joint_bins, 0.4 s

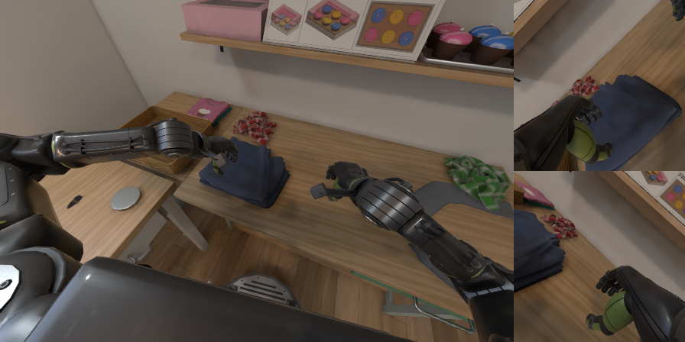R joints 39 40 -48 142 19 -100 60, 411 -134 1004, 22 2 -98, 97 6 22, 50, tips 15 15 124, 21 79 125, 4 79 125, -13 80 122, -28 81 109. L joints 80 66 -87 132 51 -63 55, 429 193 995, 5 -1 -100, -94 33 -5, 50, tips 15 -14 124, 21 -79 125, 4 -80 126, -12 -80 121, -27 -82 109. Torso joints 462. Base. Head 13 52. Camera 96 19 1424, 60 13 -79, 22 -98 0

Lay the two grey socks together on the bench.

128 128 128 128 128 128 128 133 128 128 128 128 128 128 128 128 128 128 128 128 128 128 128 128 128 128 128 128 128 128 134 128 128 128 128 128 128 128 128 128 128 128 128 128 128 128 128 123 56 123 128 128
